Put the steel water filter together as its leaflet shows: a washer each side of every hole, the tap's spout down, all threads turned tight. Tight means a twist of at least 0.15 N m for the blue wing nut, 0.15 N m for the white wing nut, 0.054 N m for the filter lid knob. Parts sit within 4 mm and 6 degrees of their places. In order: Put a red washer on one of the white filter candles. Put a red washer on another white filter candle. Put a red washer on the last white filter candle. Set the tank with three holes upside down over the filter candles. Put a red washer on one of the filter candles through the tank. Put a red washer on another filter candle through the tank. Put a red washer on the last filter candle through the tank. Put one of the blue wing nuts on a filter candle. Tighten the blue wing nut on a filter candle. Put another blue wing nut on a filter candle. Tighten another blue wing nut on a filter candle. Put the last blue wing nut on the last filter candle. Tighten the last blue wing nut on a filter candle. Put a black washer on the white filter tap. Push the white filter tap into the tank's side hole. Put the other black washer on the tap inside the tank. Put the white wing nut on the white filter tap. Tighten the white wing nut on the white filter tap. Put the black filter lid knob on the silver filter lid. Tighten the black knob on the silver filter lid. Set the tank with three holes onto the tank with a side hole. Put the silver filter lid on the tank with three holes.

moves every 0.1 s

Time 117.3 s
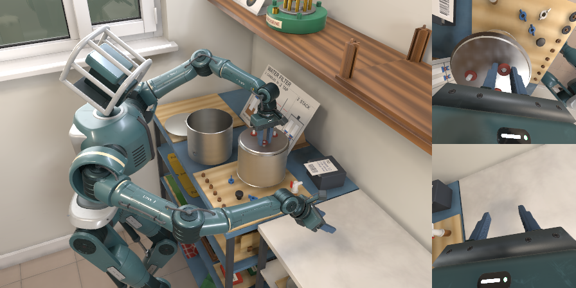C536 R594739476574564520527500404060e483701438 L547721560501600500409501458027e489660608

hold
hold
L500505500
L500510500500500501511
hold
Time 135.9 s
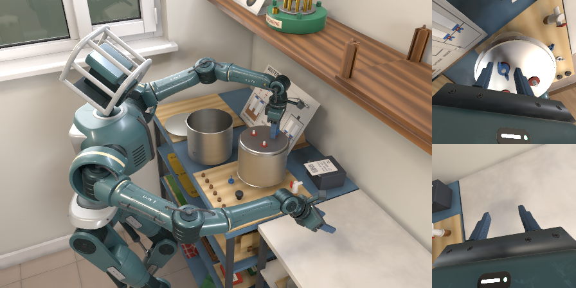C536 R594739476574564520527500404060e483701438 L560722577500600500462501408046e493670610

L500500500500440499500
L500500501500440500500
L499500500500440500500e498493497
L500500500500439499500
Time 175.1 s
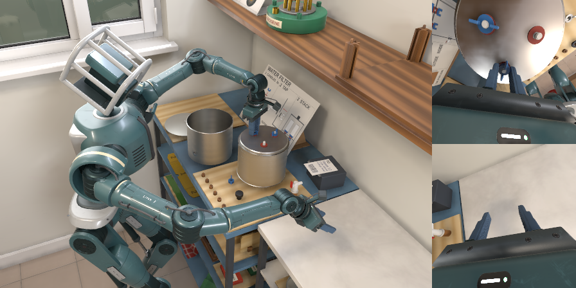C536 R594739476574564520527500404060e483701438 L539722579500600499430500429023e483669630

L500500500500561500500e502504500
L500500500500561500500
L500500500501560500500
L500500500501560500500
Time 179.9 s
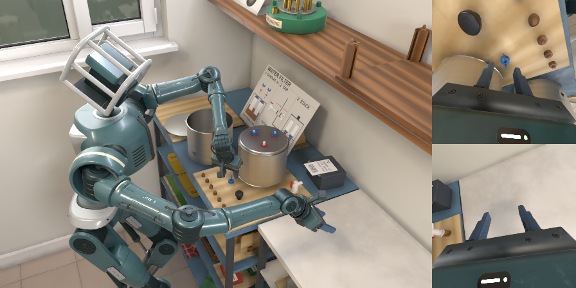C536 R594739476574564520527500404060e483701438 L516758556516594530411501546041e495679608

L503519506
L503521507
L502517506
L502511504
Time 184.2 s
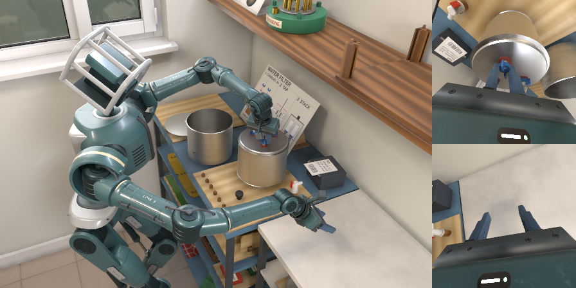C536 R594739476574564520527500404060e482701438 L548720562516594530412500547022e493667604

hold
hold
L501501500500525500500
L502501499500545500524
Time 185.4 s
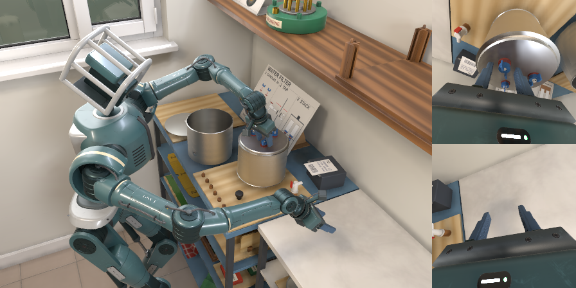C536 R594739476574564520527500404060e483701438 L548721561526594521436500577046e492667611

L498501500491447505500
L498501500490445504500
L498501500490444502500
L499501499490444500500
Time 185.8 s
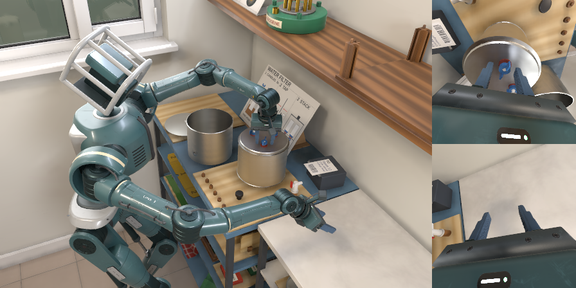C536 R594739476574564520527500404060e483701438 L548721561500599517400500501046e494669605

L500501499490444497500
L500500499491445495500e495497515
L500500499493445494500
L501499499496444495500
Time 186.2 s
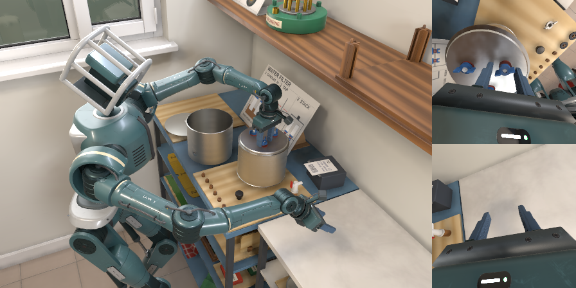C536 R594739476574564520527500404060e483701438 L548721561498600502430500429046e493669610

L501500499498444497500
L500500500499445498500
L500500500500445499500e497492499
L500500500500444500500
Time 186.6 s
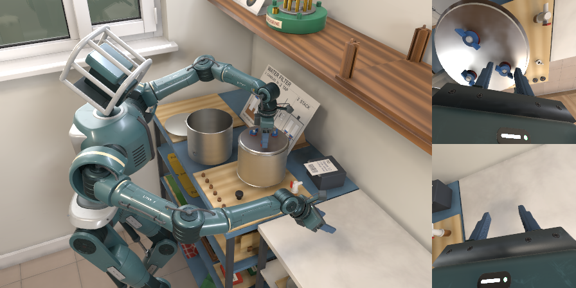C536 R594739476574564520527500404060e483701438 L548721561500600500503500400046e491667611

L500500500500444500500
L500500500501444500500
L500500500501445500500
L500500500500448499467
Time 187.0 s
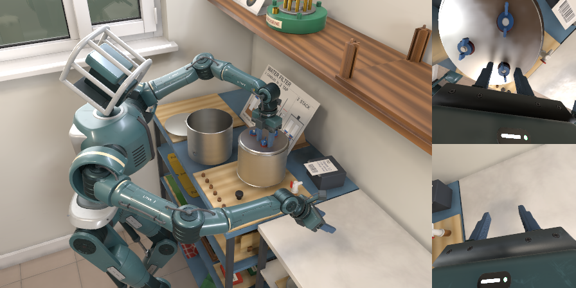C536 R594739476574564520527500404060e483701438 L548721561500600500574500433046e491665610

L500500500500467499500
L500500500500487500500
L500500500
hold
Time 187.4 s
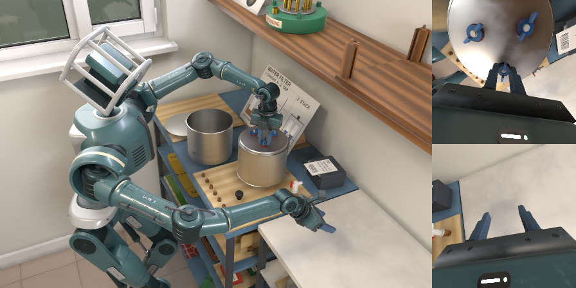C536 R594739476574564520527500404060e483701438 L548721561500600500591500458024e491664610

hold
L500500500500504500500
L500500500500525500500e500500500
L500500500500547500500
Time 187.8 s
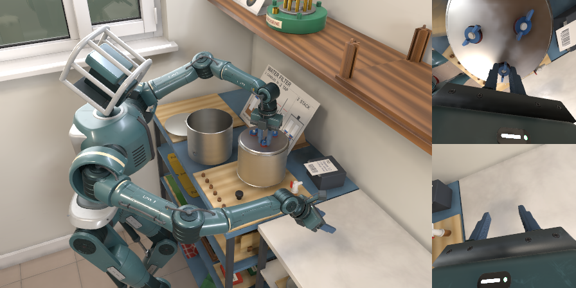C536 R594739476574564520527500404060e483701438 L548721561500600500588500453023e490664610

L500500500500558501500
L500500500500560501500
L500500500500561501500
L500500501500561500500
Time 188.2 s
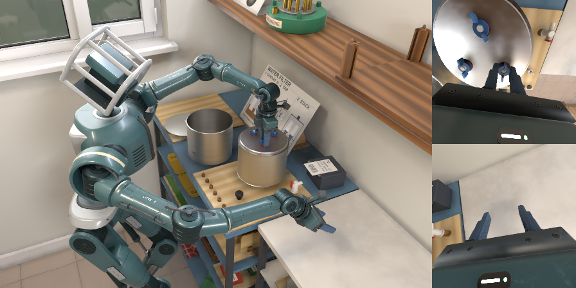C536 R594739476574564520527500404060e483701438 L548721560500600500514500401023e491667611

L500500501500561500500
L500500501500561501500
L500500501501561501500e501503500
L500500501501561500500
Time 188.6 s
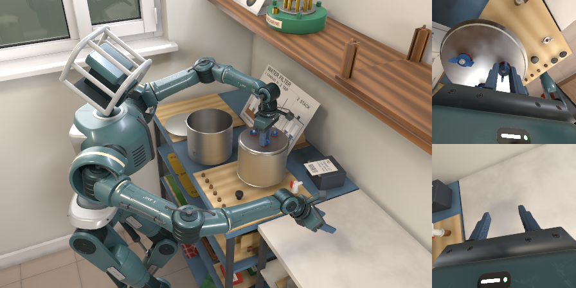C536 R594739476574564520527500404060e482701438 L548721560500600500433499426023e492670611

L500500501500561500500
L500500501500561500500
L500500501500561500500
L501500501500560501500
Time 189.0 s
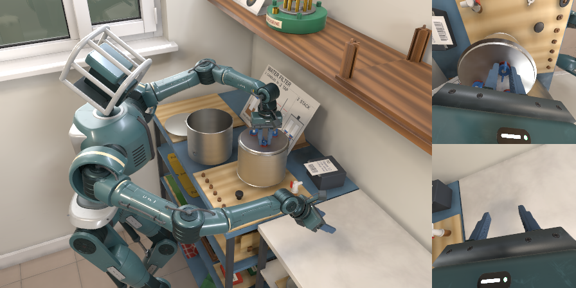C536 R594739476574564520527500404060e482701438 L547721560500600499400500505023e493672612

L501500501501560501500
L501500501501561500500
L501500501500561500500e500502501
L501500501500560501500
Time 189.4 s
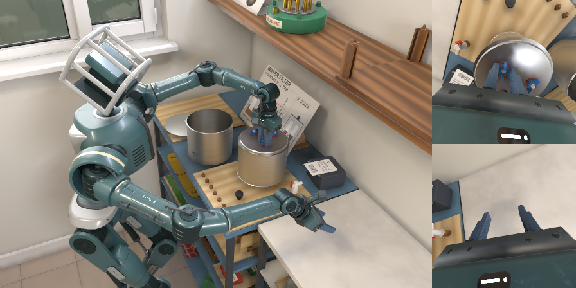C536 R593739476574564520527500404060e483701438 L547721560500600500432500573023e493674613

L501500501500560501500
L501500501500561500500
L501500501500561500500
L501500500501557500500
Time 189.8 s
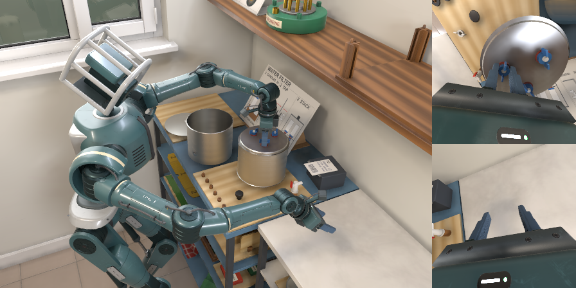C536 R594739476574564520527500404060e483701438 L547721561500600499523501597023e494676613

L501500500501537500500
hold
hold
hold
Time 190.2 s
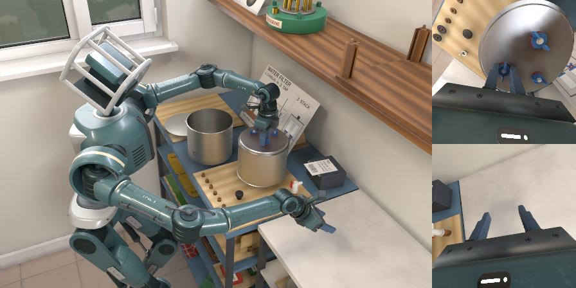C536 R594739476574564520527500404060e483701438 L547721561500600500553500585023e494677613

L501500500500500500523
hold
hold
hold
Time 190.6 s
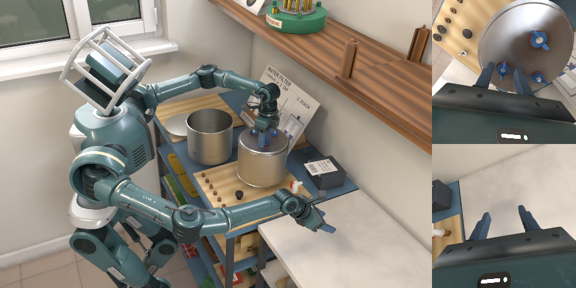C536 R594739476574564520527500404060e483701438 L548721561499600500553501585044e494677613

hold
hold
L500500500500486499500
L500500500500463499500e499494500
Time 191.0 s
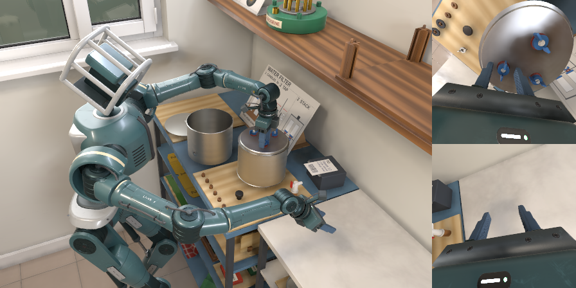C536 R594739476574564520527500404060e483701438 L548721561500600500541500591046e494677613

L500500500500446500500
L500500499500440500500
L500500500500438500500
L500500500500438499500
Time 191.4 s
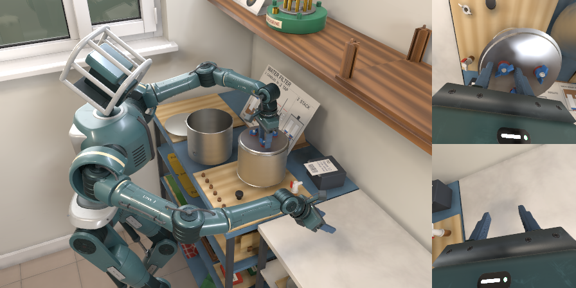C536 R594739476574564520527500404060e483701438 L548721561500600500467500594046e493675612

L500500500500438499500
L500500500500438500500e498493499
L500500500500439500500
L500499500500439499500
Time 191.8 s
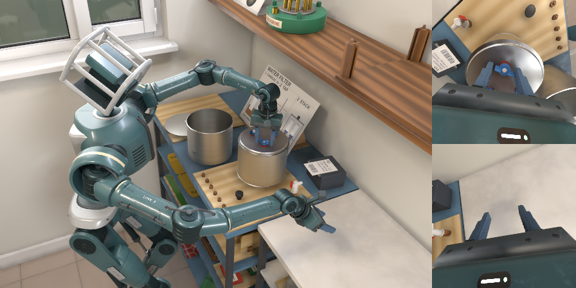C536 R594739476574564520527500404060e483701438 L548722561500600500403500523046e493672612

L500500500500438499500
L500500500500438500500
L500500500500438500500e499492497
L500500500500438499500
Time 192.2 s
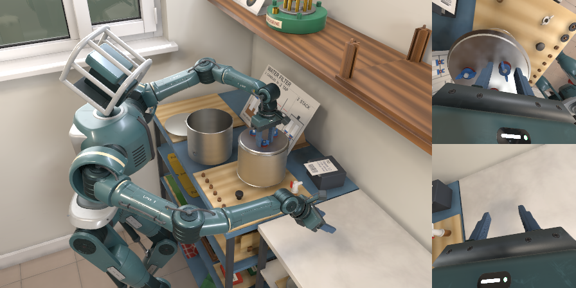C536 R594739476574564520527500404060e483701438 L548722561500600500421500439046e492670612

L500499500500439499500
L500500500500439500500
L500500500500438500500
L500500500500438500500
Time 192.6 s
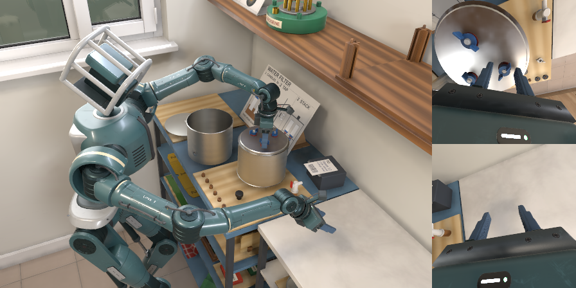C536 R594739476574564520527500404060e483701438 L548721561500600500498500400046e492668611

L500500500500439499500e498491497
L500500500500438499500
L500500500500438500500
L500500500500439500500
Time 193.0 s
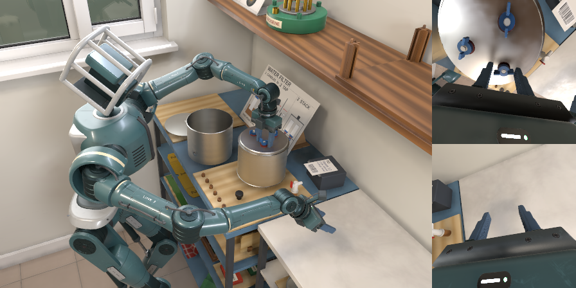C536 R594739476574564520527500404060e483701438 L548722561500600499577500436046e491665610

L500500500500439500500
L500499500500439500500e497489495
L500500500500438500500
L500500500501438500500
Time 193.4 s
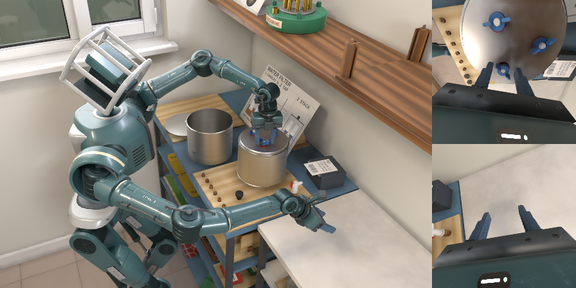C536 R594739476574564520527500404060e483701438 L548721561500600500600500508046e490661608

L500500500500452500500
L500500500500476500500
L500500500500493500500
L500500500
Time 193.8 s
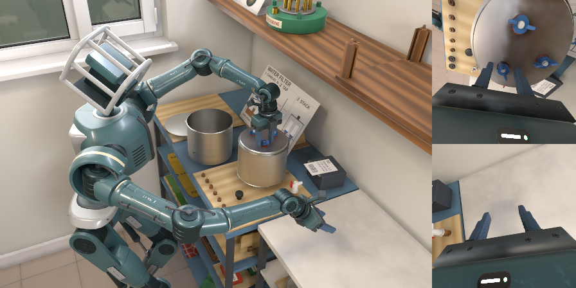C536 R594739476574564520527500404060e483701438 L548721561500600500587500550046e489659607

hold
L500500500500500500467
hold
hold
hold
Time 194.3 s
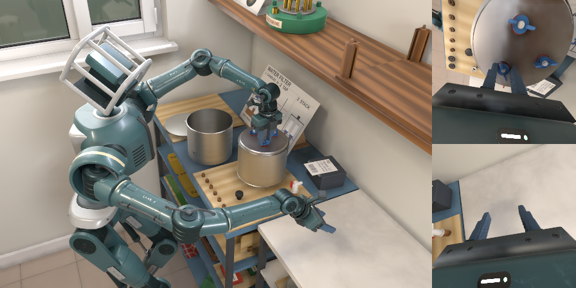C536 R594739476574564520527500404060e483701438 L548721561500600500587500550028e489659607

hold
hold
L501500501500514500500
L501500500500537500500
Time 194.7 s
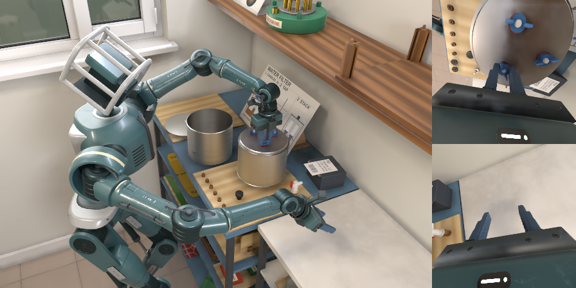C536 R594739476574564520527500404060e483701438 L548721560500600500590500544022e489660607

L501500500500554500500
L500500501500561500500
L500500501500562500500
L500500500500562501500
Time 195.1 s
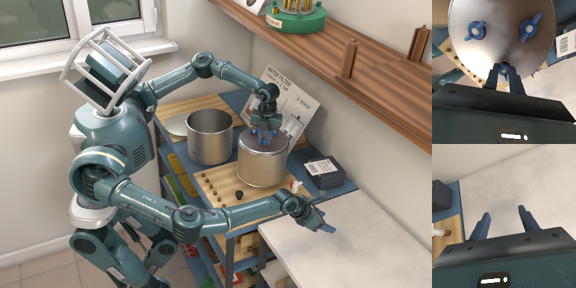C536 R594739476574564520527500404060e483701438 L548721560500600500588500453022e490663610

L500500500500562501500
L500500500500561500500e501504502
L500500501500561500500
L500500501500562500500
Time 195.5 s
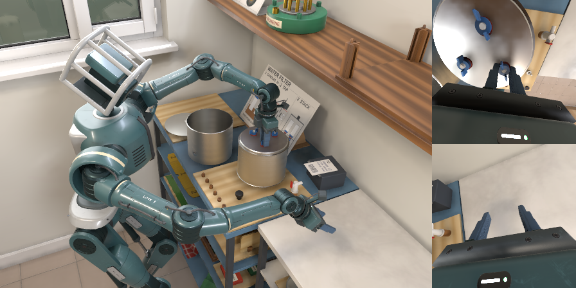C536 R594739476574564520527500404060e483701438 L548722560500600500530500405022e491666611

L501500501500562501500
L500500500501562501500
L500500500500562500500
L500500500500562500500
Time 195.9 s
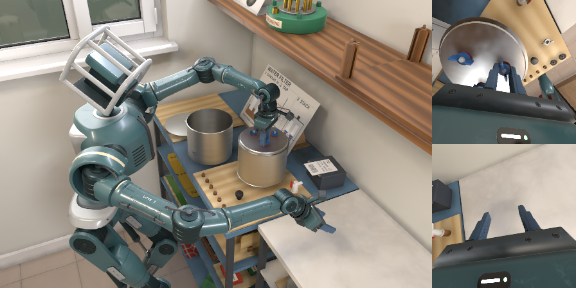C536 R594739476574564520527500404060e483701438 L548722561500600500436500423022e492669612

L501500500500562500500
L501500500500561500500
L500500501500561501500e500502501
L500500501500562501500
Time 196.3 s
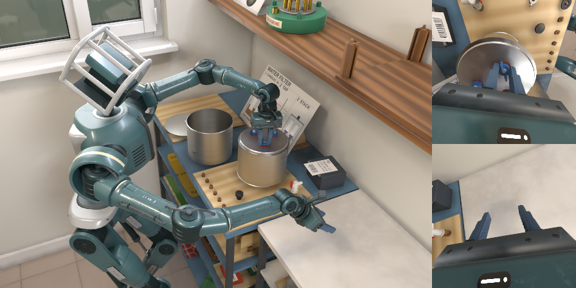C536 R594739476574564520527500404060e483701438 L548722561500600500400500502022e493672612

L500500500500562501500
L500500500500561500500
L500500500500562500500
L500500500500562501500
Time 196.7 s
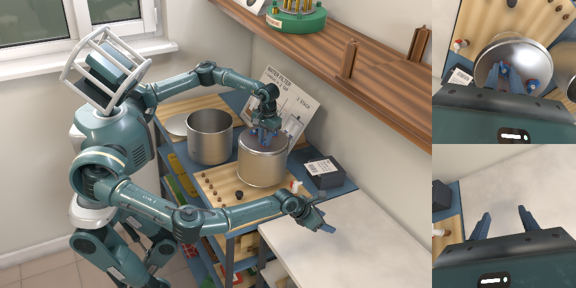C536 R594739476574564520527500404060e483701438 L548722561500600500439501579022e493674613

L500500500500562501500
L500500500500562501500
L500500500500561500500
L500500500500562500500e500500500
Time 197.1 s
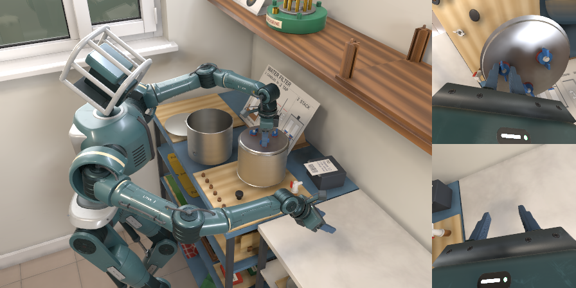C536 R594739476574564520527500404060e483701438 L548722561500600499523501597022e494676613

L500500500500549500524
L500500500501525500500
hold
L500500500
